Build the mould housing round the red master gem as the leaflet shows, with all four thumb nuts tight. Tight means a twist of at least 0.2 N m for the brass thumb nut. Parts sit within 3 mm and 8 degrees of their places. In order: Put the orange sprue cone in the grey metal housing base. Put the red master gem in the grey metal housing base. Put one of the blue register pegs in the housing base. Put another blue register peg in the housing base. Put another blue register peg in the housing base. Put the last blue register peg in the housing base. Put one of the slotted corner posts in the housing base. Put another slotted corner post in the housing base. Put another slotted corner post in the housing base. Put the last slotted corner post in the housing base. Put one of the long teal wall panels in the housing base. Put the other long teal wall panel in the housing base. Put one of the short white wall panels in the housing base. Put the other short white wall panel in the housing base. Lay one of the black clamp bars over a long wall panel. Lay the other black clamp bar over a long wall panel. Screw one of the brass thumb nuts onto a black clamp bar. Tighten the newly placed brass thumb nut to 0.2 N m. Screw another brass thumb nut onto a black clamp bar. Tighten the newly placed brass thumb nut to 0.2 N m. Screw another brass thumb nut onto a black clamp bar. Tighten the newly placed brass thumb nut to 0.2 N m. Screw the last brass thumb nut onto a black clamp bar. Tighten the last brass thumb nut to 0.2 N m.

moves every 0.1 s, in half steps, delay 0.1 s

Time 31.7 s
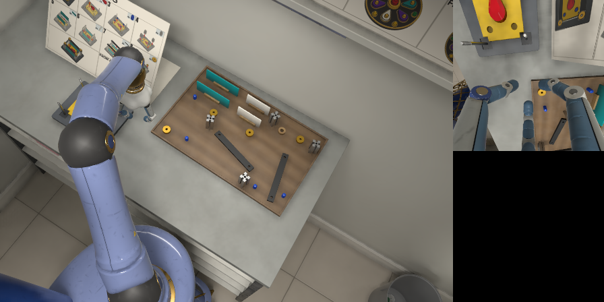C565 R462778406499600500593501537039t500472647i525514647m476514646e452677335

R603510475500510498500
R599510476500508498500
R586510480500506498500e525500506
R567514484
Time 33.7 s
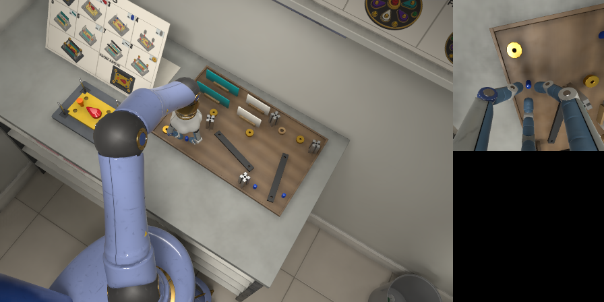C565 R494794398500600500596500527022t500481647i517510647m483510647e466680341

R500522500
R500522500
R500514500
R500504500
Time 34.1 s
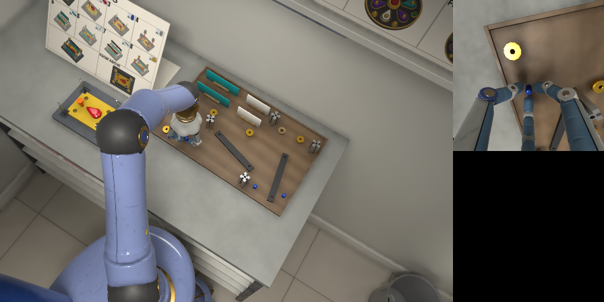C565 R494799398500600500596500527020t500482647i516509647m484509647e466682343

hold
hold
R500500500500502500500t500505500i495498500m504497500
hold
Rt500505500i495497500m504497500
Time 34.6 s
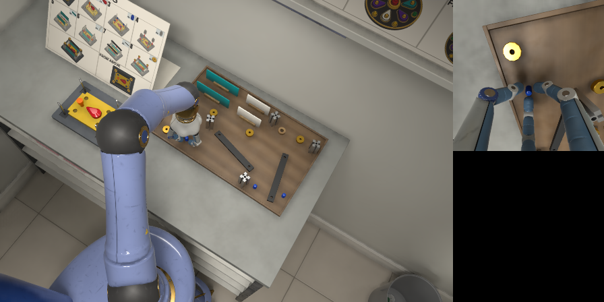C565 R494799398500600500596500527019t500483647i515509647m485509647e466682343

Rt500505500i495497500m505498500
Rt500505500i495497500m505498500
Rt500501499i498499499m501499499
Rt500504497i494496496m505497496
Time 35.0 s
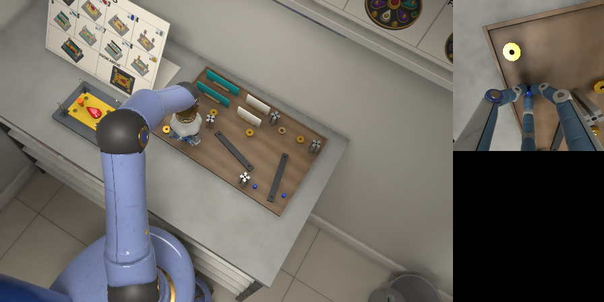C565 R494799398500600500596500527009t500488647i511507648m488507647e466682343

R500498500t500507496i490494493m509494494
R500482500t500509495i488493492m512494493
R500464500i489493493m511494494
R500452498i490493494m511495494
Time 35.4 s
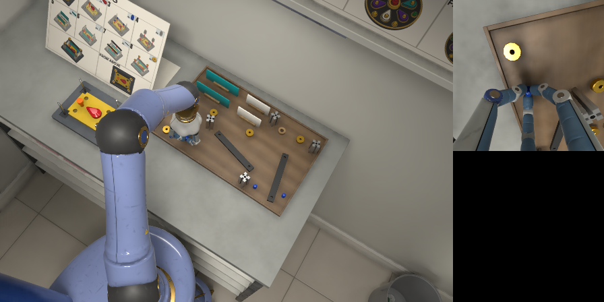C565 R494798398500600500596500527007t500489646i509506646m489505646e466682342

R500448500t500508496
R496448501
R492450503
R476458509
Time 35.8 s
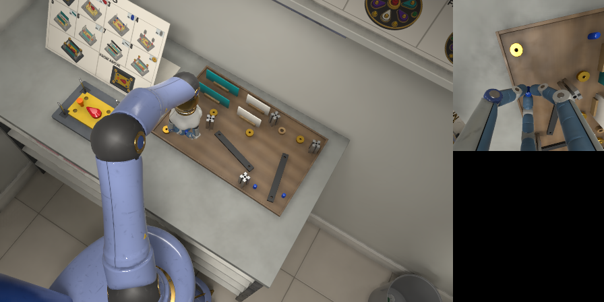C565 R493787398500600500596500527007t500489646i509506646m489505646e466676337

R461466515
R444480520
R429488528500502500500
R414492532500504500500
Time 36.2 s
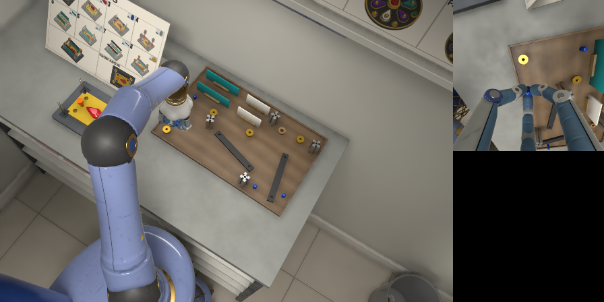C565 R487779400500600500596500527007t500489646i509506646m489505646e462675335

R404492534500504502500
R399492538
R399492538500504500500
R400490536i491492494
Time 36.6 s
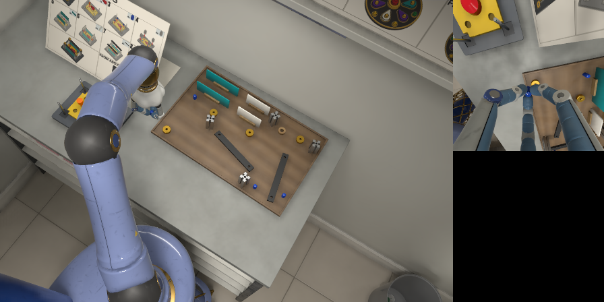C565 R468777408500600500597500524007t500489646i509506646m489505646e453679337

R400490536502504502500
R401492538502504502500
R401492538
R400492536502502502500
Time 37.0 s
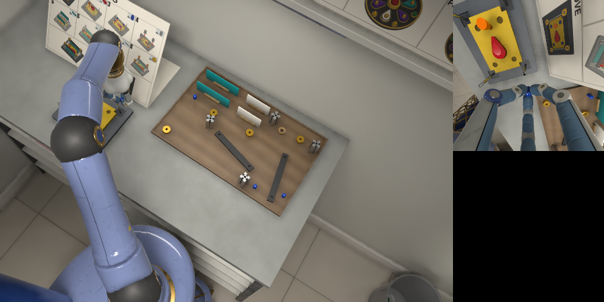C565 R443775418500600500598500521007t500489646i509506646m489505646e445686341

R404492534502504502500
R417494530
R431498526
R446512520504502503500
